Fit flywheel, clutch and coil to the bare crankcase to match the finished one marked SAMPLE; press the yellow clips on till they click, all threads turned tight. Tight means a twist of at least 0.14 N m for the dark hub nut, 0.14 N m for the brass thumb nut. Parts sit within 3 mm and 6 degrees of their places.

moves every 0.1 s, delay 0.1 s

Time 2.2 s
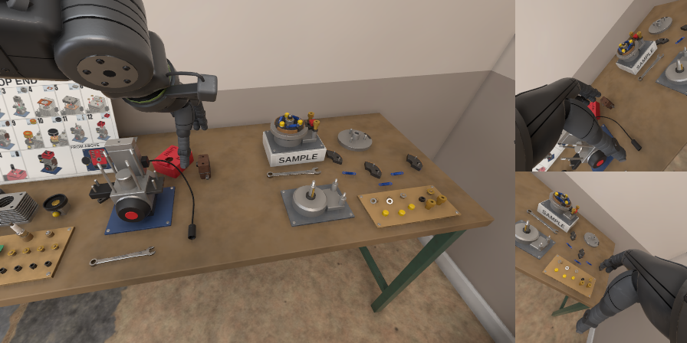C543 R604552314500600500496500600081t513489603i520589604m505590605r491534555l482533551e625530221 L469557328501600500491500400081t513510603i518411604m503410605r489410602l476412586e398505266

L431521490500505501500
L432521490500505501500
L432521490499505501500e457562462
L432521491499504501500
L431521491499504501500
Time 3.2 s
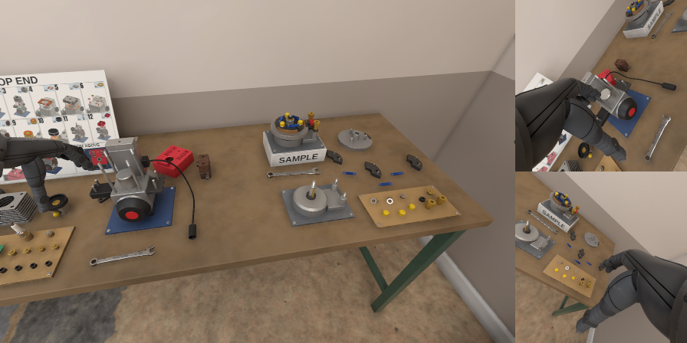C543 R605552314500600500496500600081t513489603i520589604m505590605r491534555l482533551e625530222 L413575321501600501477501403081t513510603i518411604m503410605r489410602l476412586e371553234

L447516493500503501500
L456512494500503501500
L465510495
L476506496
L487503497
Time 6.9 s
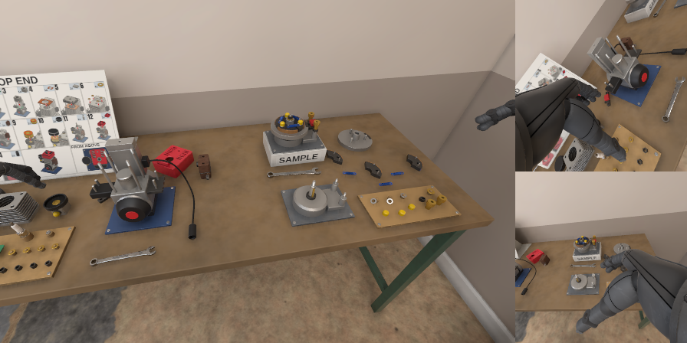C543 R577540315416554495512526596081t513489603i520589604m505590605r491534555l482533551e627535225 L391581318500600500472500404081t513510603i518411604m503410605r489410602l476412586e372561227

R456453508453512585500e508531520
R466448513442507587500e506528527
R476448520431500587500e505526531
R484453528421492586500e504523535
R493458539418486584500e500519538
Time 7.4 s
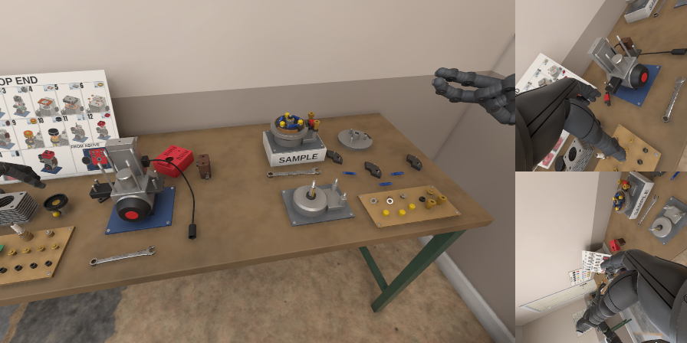C543 R563515322422438513449574545081t513489603i520589604m505590605r491534555l482533551e630547236 L391581318500600500472500404081t513510603i518411604m503410605r489410602l476412586e372561227

R507461553423488581500e498513539
R521466567429495575500e496507538
R528478573431500568500
R522495571430501561500
R510512561429498555500
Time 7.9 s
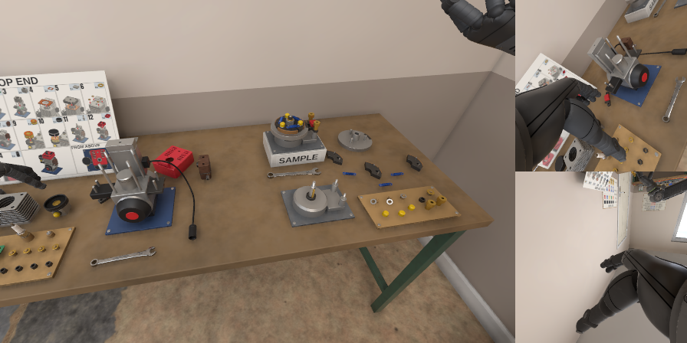C543 R571504348490438578400506492081t513489603i520589604m505590605r491534555l482533551e629551249 L391582318500600500472500404081t513510603i518411604m503410605r489410602l476412586e372561226

R494524548428496549500e490472527
R480534535426495543500e488467528
R467549525421496535500e483461532
R462557514421499526500e478455533
R467554502426504517500e474449529
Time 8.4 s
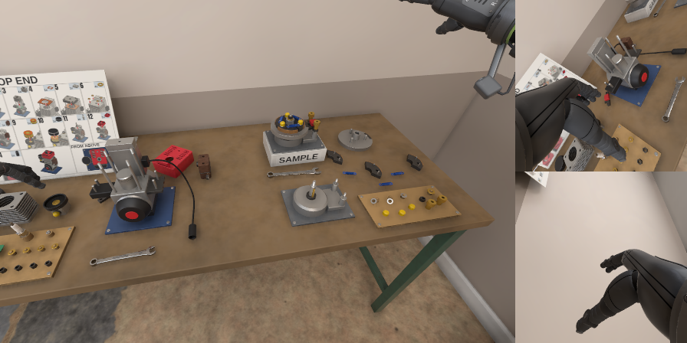C543 R566520367497538592418446519081t513489603i520589604m505590605r491534555l482533551e624541262 L391581318500600500472500404081t513510603i518411604m503410605r489410602l476412586e372561227

R478543490433510510500e473448522
R488529480441514505500e473449514
R496516474450516502500e474454508
R501506472459516500500e476460503
R504499474468514499500e479466500
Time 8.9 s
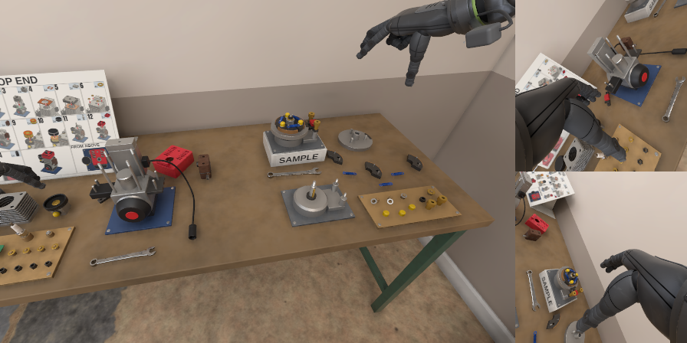C543 R558537360497596529432477570081t513489603i520589604m505590605r491534555l482533551e614521271 L391581318500600500472500404081t513510603i518411604m503410605r489410602l476412586e372561226

R505496479476512499500e484473498
R504495484484509499500e488481498
R503497490491505499500
hold
hold
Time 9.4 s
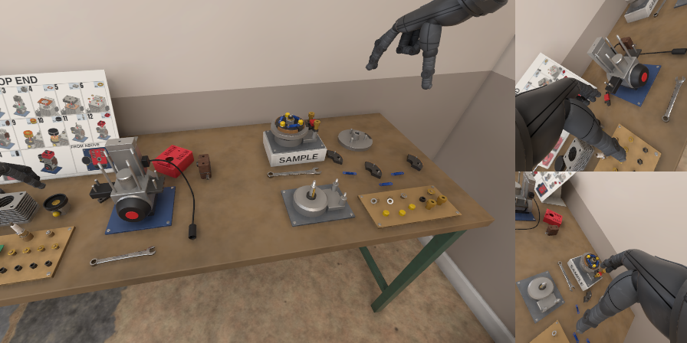C543 R560536352500600501443499582081t513489603i520589604m505590605r491534555l482533551e608511270 L391581318500600500472500404081t513510603i518411604m503410605r489410602l476412586e372561226

hold
R495505503500500500500t500502501i500495501m500498500
R490512508t500507501i500490501m500492500e496506513
R483519515t500511501i500486501m500488500e493507519
R478525519t500512501i500488500m500488500e489506522
R473531524t500512500i500489500m500488500e483504525
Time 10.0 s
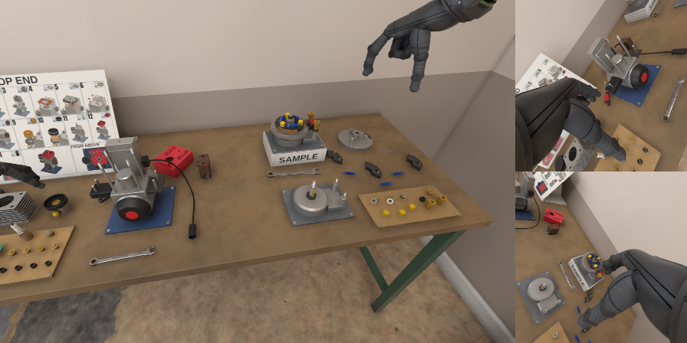C543 R556541356500600500443500582067t513498605i520576606m505580605r491534555l482533551e606512275 L391581318500600500472500404081t513510603i518411604m503410605r489410602l476412586e372561227

R469536526t500511500i500489500m500488500e479504528
R465539529t500511500i500496500m500489500
R463541531t500504500i500495500m500495500
R462543532t500504500m500496500
R462543533t500499500i500499500m500499500
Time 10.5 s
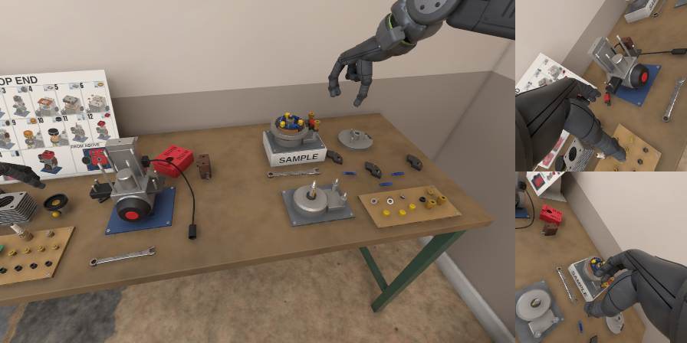C543 R543554366500600499443501582041t513512605i520566606m505566605r491534555l482533551e598514285 L391581318500600500472500404081t513510603i518411604m503410605r489410602l476412586e372561226

R462543533t500507499i500497499m500495499r500500499l501500499e462517535
R462542532t500502500i500499500m500499500r500499500l501500500e459519534
R464541531t500505500i500497500m500498500l500500499e459522531
R466539529t500499500i500501500m500502500l500501500
R470534526m500501500l500501500
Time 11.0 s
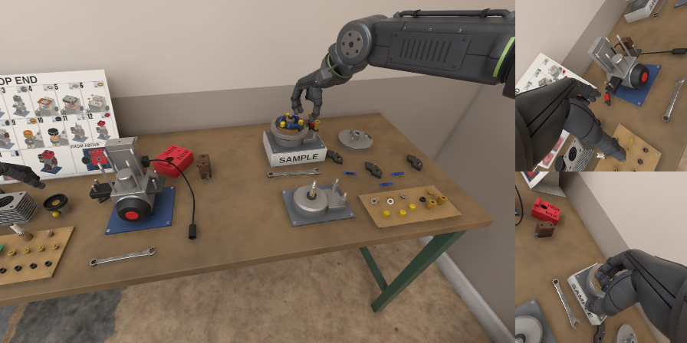C543 R526574381501600499443501582033t513516605i520562605m505562605r491533555l482533550e579523302 L391581318500600500472500404081t513510603i518411604m503410605r489410602l476412586e372561226

R474529522r500501500
R479524518
R484518514l500499500
R490511508
hold
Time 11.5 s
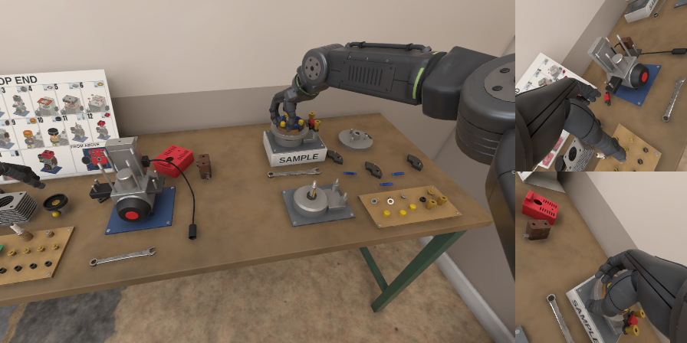C543 R516585390500600499443501582036t513515604i520563605m505563605r491534555l482533550e567532308 L391581318500600500472500404081t513510603i518411604m503410605r489410602l476412586e372561226

hold
hold
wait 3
R502499499
hold
hold
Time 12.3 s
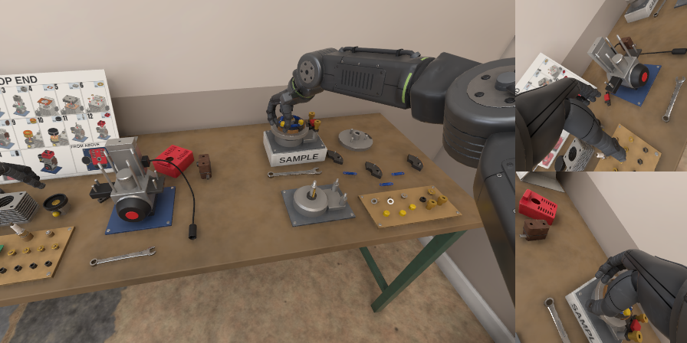C543 R515586391500600500443500582036t513515604i520563605m505563605r491534555l482532550e567532308 L391581318500600500472500404081t513510603i518411604m503410605r489410602l476412586e372561226

hold
L501491499
L501483499
L501474499
L501470499
L501470499
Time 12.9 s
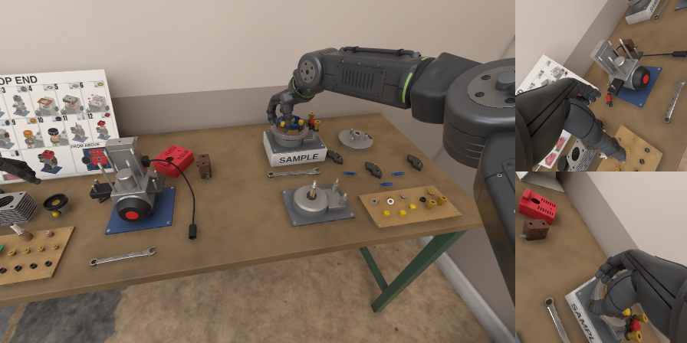C543 R515586391500600500443500582036t513515604i520563605m505563605r491534555l482532550e567532308 L391576318501600500472500404081t513510603i518411604m503410605r489410602l476412586e372558228

L501473499
L501482499
hold
hold
hold
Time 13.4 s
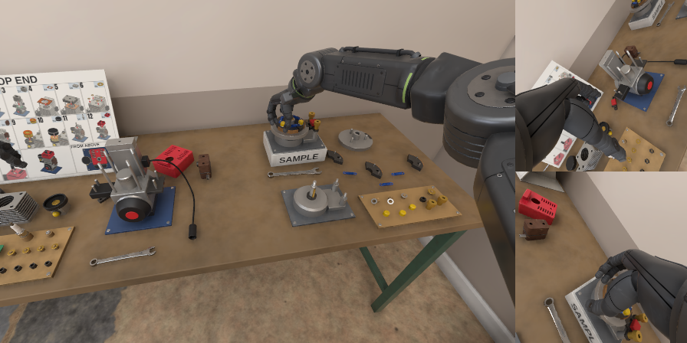C543 R515586391500600500443500582036t513515604i520563605m505563605r491534555l482532550e567532308 L391568318500600500472500404081t513510603i518411604m503410605r489410602l476412586e371556230

hold
hold
hold
L502499498
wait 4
B506498496
B515495488
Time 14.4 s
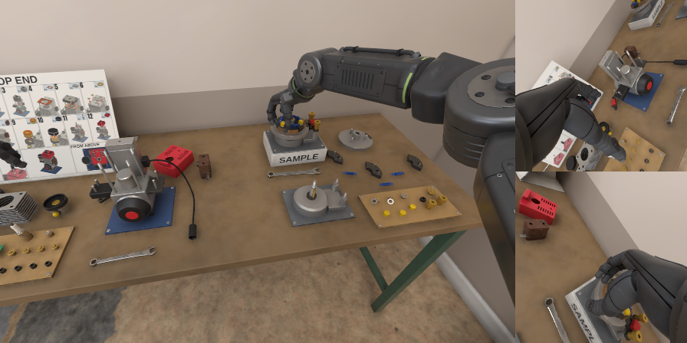C543 R515586391500600500443500582036t513515604i520563605m505563605r491534555l482532550e567532308 L391568318500600500472500404081t513510603i518411604m503410605r489410602l476412586e372556230

L503499501 B526492479
B536489472
B544485466
B549483462
B553482459
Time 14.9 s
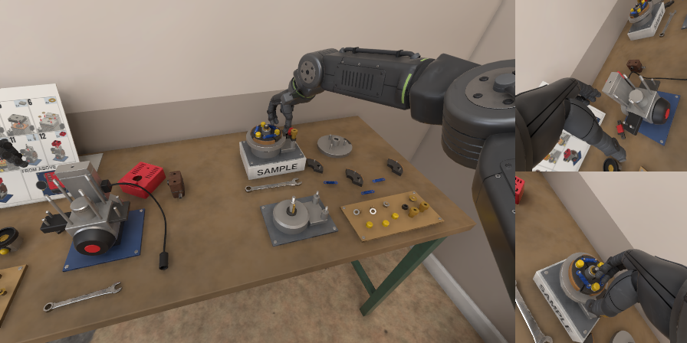C543 R516586391500600500443500582036t513515604i520563605m505563605r491534555l482532550e566533307 L392568318501600500472500404081t513510603i518411604m503410605r489410602l476412586e371555226

B554482458
R501498498 B553482459
B549483461
B543485466
B535488472
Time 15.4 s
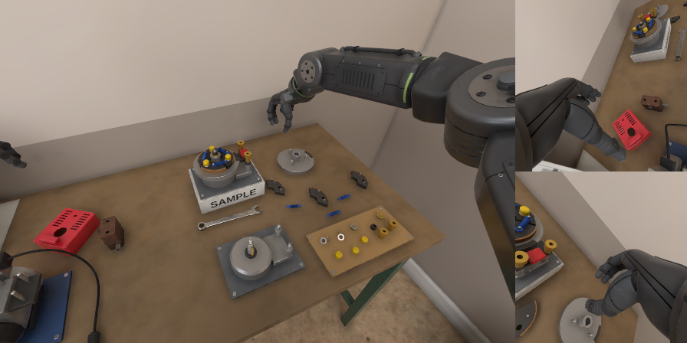C543 R515586390500600500443500582036t513515604i520563605m505563605r491534555l482532550e567532307 L391568317500600500472500404081t513510603i518411604m503410605r489410602l476412586e371556228

B526492480
B515495488
L499499497
hold
hold
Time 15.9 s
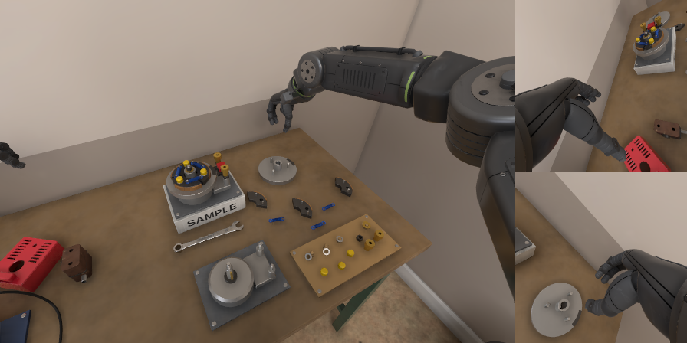C543 R515586390500600500443500582036t513515604i520563605m505563605r491534555l482532550e568532308 L391567317500600500472500404081t513510603i518411604m503410605r489410602l476412586e371556229

hold
hold
hold
hold
hold
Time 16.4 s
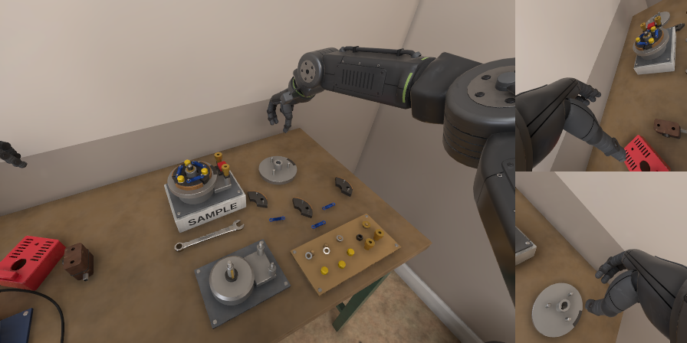C543 R515586391500600500443500582036t513515604i520563605m505563605r491534555l482532550e567532308 L391568317500600500472500404081t513510603i518411604m503410605r489410602l476412586e371556229

R501509498
R500520498
R500533498
R500540498
R500544497
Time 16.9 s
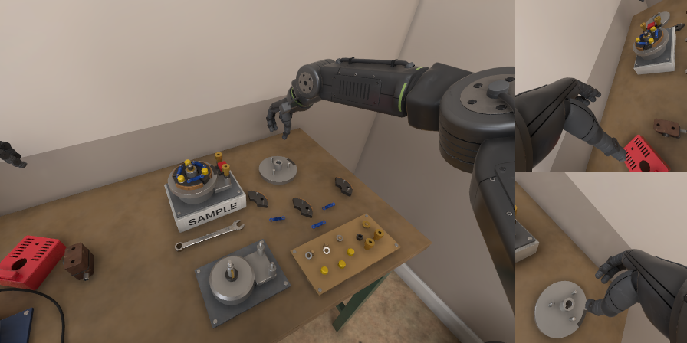C543 R515593390500600500443500582036t513515604i520563605m505563605r491534555l482532550e567535309 L391567318500600500472500404081t513510603i518411604m503410605r489410602l476412586e372556230

R500544497e496521504
R499538497
R500531497
R500519498
hold
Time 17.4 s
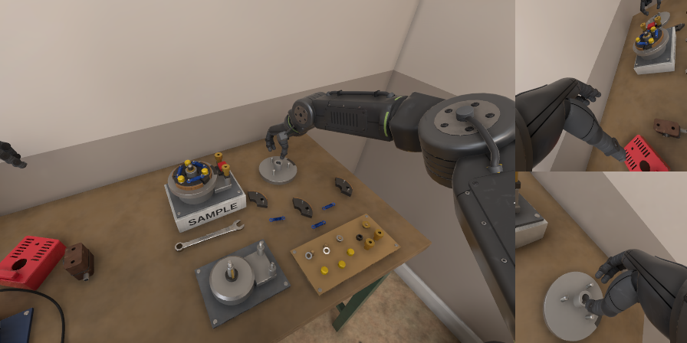C543 R515610390500600500443500582036t513515604i520563605m505563605r491534555l482532550e566544311 L391568317500600500472500404081t513510603i518411604m503410605r489410602l476412586e372556229

hold
hold
hold
R503505498
R505511499
R506519499500501500500
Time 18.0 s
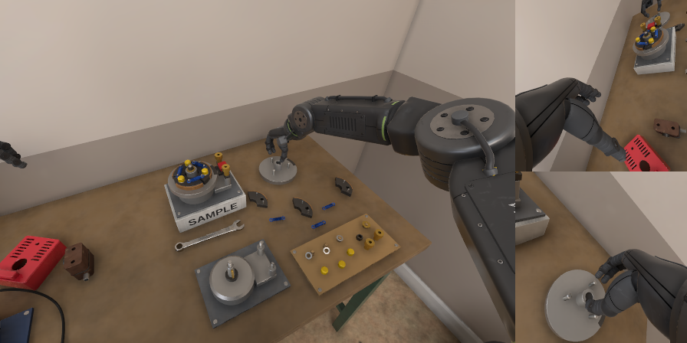C543 R515613390500600500443500582036t513515604i520563605m505563605r491534555l482532550e567545311 L391568318500600500472500404081t513510603i518411604m503410605r489410602l476412586e372556230

R506522499
R504520498
R502516498
R501509498
hold
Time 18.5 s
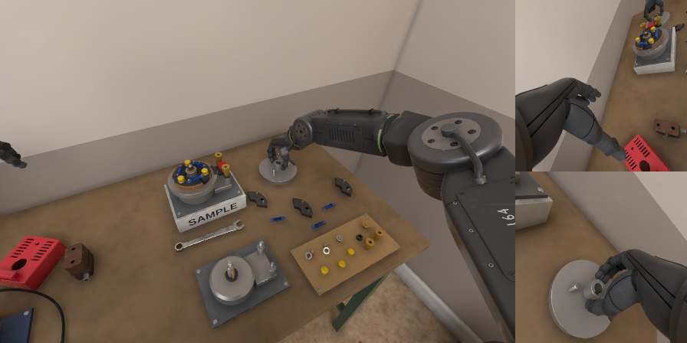C543 R516620390500600500444500583035t513515604i520563605m505563605r491534555l482532550e566550311 L391568317500600500472500404081t513510603i518411604m503410605r489410602l476412586e371556230

hold
Rm501501500
hold
hold
Rt500505500i500496500m500496500
hold
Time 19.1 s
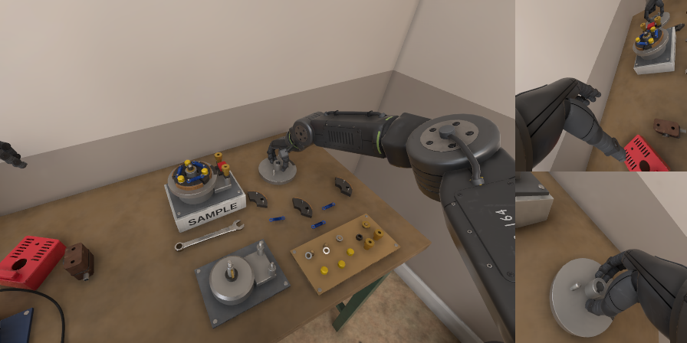C543 R516621390500600500444500583035t513515604i520563605m505563605r491534555l482532550e566550311 L391568318500600500472500404081t513510603i518411604m503410605r489410602l476412586e371556230

Ri500496500
R501500499t500504500i500496500m500496500
Rt500504500i500496500m501496500
Rt500504500i500496500m501496500
Rt500501500i500501500m500496500
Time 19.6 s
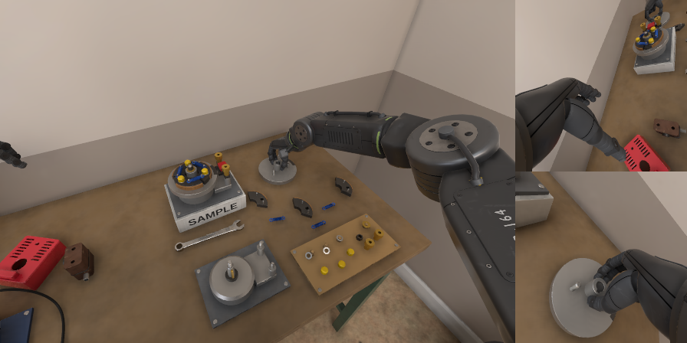C543 R516621390500600500444500583023t513521604i520558605m505557605r491534555l482532550e566550311 L391568317500600500472500404081t513510603i518411604m503410605r489410602l476412586e371556230

Rt500503500i500499500m500499500
Rt500510498i499495499m500497499r500500499l501501499
Rt501517495i499491498m500494497r500500497l501500498
Rt502519493i499490497m500492496l501500498
Rt501512496i499493498m500495498l501500498
Rr500500498l501500498
Rr500500498l500500498
Rt502512497r500500498l500500498
hold
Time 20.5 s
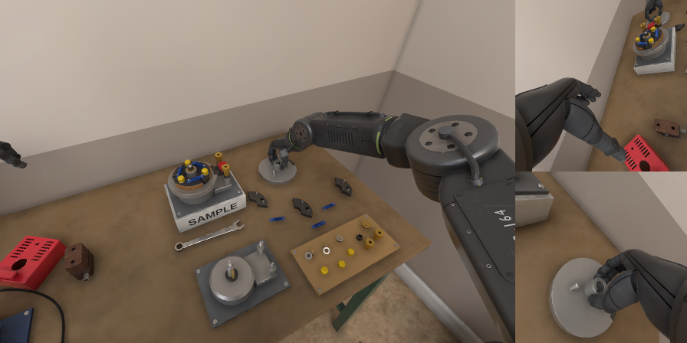C543 R516621390500600500444500583020t513523604i520557605m505555604r492534551l482533546e566550311 L391568317500600500472500404081t513510603i518411604m503410605r489410602l476412586e371556230

R501498498r500500498l500500498
R500493498
R500488497
R498480492t501513496r500501498l500501499
R496476484500501500500t501515496i499492498m500494498
R492474472t502517495i499491498m500493498e515472494
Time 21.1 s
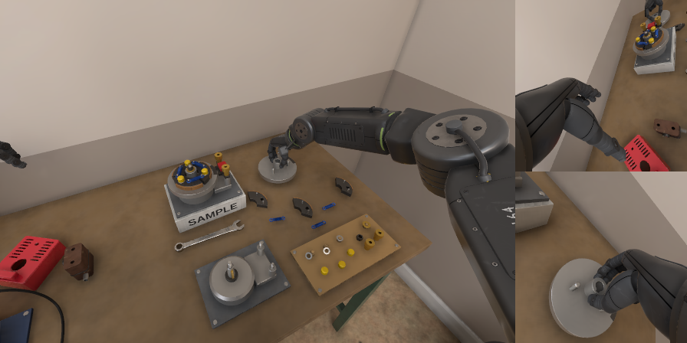C543 R516616388500600500444500583020t513523604i520557605m505555605r492534548l482534544e568545310 L391568317500600500472500404081t513510603i518411604m503410605r489410602l476412586e371556229

R489475462500502500500t502518494m499492497r500501499l500501499e519472492
R485476451t502519494i498489497m499491497e524476490
R483476445500502501500e522476489
R481476441500502501500e518474488
R480477439500502501500
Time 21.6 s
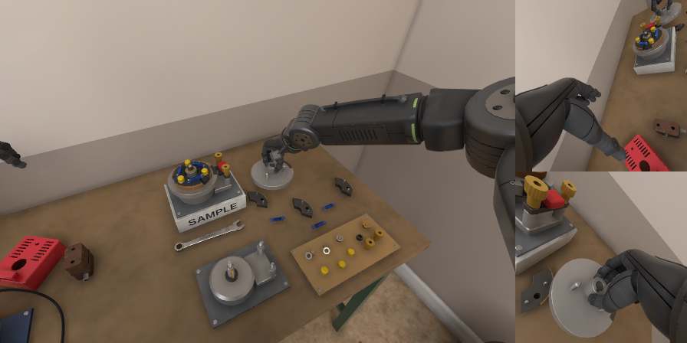C543 R509607369500600501447500585019t513524604i520557605m505555605r492535547l482535543e577533306 L391567317501600500472500404081t513510603i518411604m503410605r489410602l476412586e371556229

R479478437499502500500
R479480436499502500500 L501499499
R479481436499502500500e499481493
R479482436499502500500e496481494
R479482436499502500500e491481495
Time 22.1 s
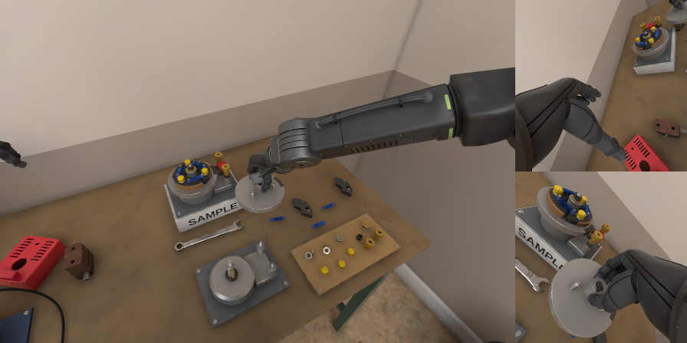C543 R501600346500600501449499586019t513524604i520557605m504555605r492535547l482535543e579526303 L391567318501600500472500404081t513510603i518411604m503410605r489410602l476412586e371556230

R480483436499502500500e487482496
R480484437500502500500e483482497
R480486438500502500500e478484499
R481492442499502500500e474488501
R483497447499502500500e473492503
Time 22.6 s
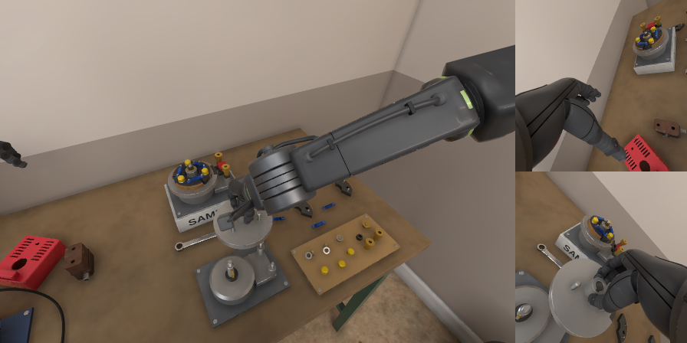C543 R493594320500600501452499588019t513524604i520557605m504555605r492535547l482535543e574518301 L391568318500600500472500404081t513510603i518411604m503410605r489410602l476412586e372556230

R486501455e472495503
R489502463e474497503
R493501476t501518494r499501500e483499502
R497500487e491499501
hold
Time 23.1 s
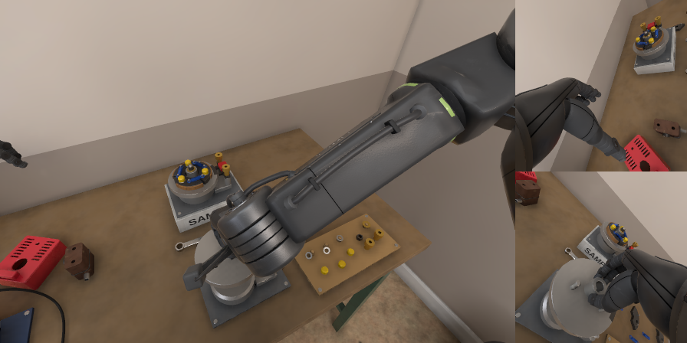C543 R487595304500600500453500588019t513524604i520557605m504555605r491536547l482535543e564516302 L391568318500600500472500404081t513510603i518411604m503410605r489410602l476412586e372556230

hold
hold
hold
R501496499 L501497499
R501490499e500492499 L501491499e500492501
R501481499e500483499 L501482499e500483501
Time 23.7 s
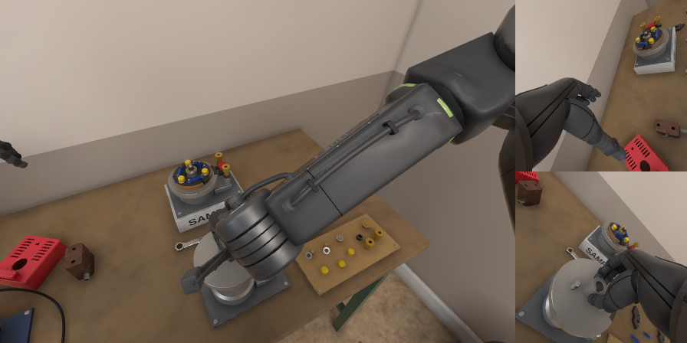C543 R487594304500600500453500588019t513524604i520557605m504555605r491536547l482535543e563515302 L391567318501600500472500404081t513510603i518411604m503410605r489410602l476412586e372555230

R501472499e500475499 L501473498e500475501
R501466499e501470498 L501466498e500470502
R501466499e501469498 L501466498e500470502
R501468499e500471499 L501469499e500471502
R501471499t500518494e500472500 L501472499e500471501
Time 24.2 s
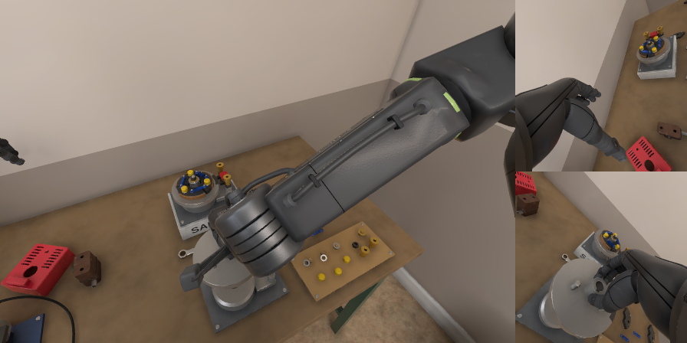C543 R487593304500600500453500588019t513524604i520557605m504555605r491536547l482535543e564514302 L391566318501600500472500404081t513510603i518411604m503410605r489410602l476412586e372555230

R501471499e500473500 L501472499e500472501
R501475499e499475501 L502475499e500473500
R501481498e497480502 L502482499e500479499
hold
hold
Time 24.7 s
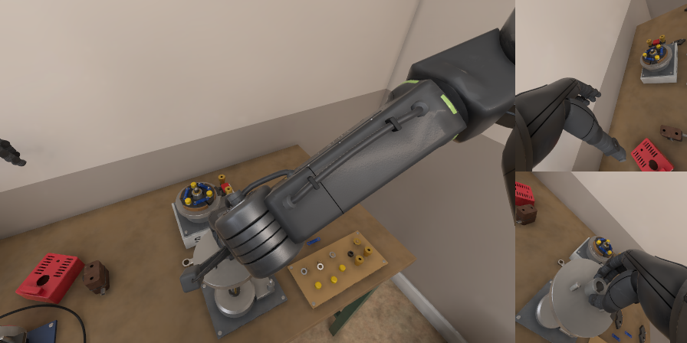C543 R487594304500600500453500588019t512524604i520557605m504555605r491536547l482535543e563515302 L391567318500600500472500404081t513510603i518411604m503410605r489410602l476412586e372556230

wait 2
R502498499
hold
R502500499
R502507499
R502516498500501500500
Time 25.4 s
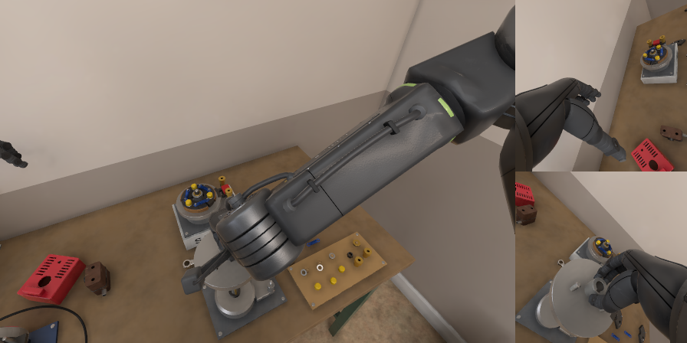C543 R487595304500600500453500588019t512524604i520557605m504555605r491536547l482535543e563516302 L392568318500600500472500404081t513510603i518411604m503410605r489410602l476412586e372556230

R502527498
R503534498
R503538498e489529513
R503538497e487528511
R503533497501501501500e489525509
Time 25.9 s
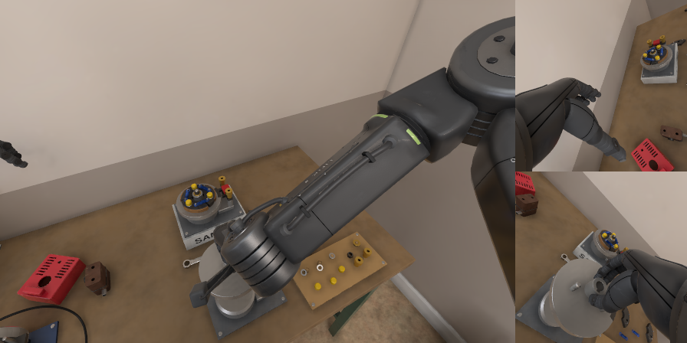C543 R488608303500600500454500589019t512524604i520557605m504555605r491536547l482535543e559526308 L392568318500600500472500404081t513510603i518411604m503410605r489410602l476412586e372556230

R503526498e492521507
R502515498
R502506499500500500500
hold
R501499499
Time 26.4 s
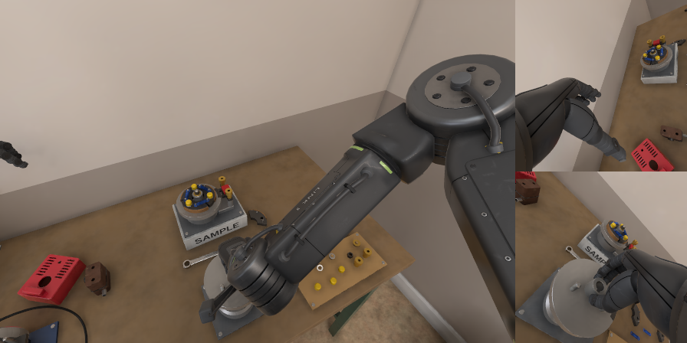C543 R489617303500600500455500589019t512524604i520557605m504555605r491536547l482535543e557532310 L392568318500600500472500404081t513510603i518411604m503410605r489410602l476412586e372556230

hold
hold
R501501497501501501500
R501504496502502503500t502517495i499488497m500491496
R501508496
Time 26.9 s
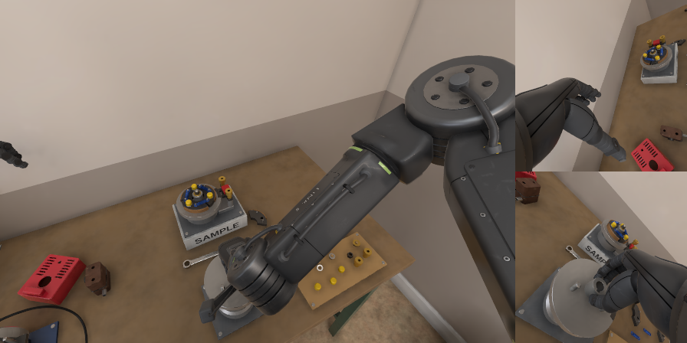C543 R489618303500600500455500589019t512524604i520557605m504555605r491536547l482535543e557533310 L392568318500600500472500404081t513510603i518411604m503410605r489410602l476412586e372556230

R501510498
R501507499
R501503499t503519494i498490497
hold
hold
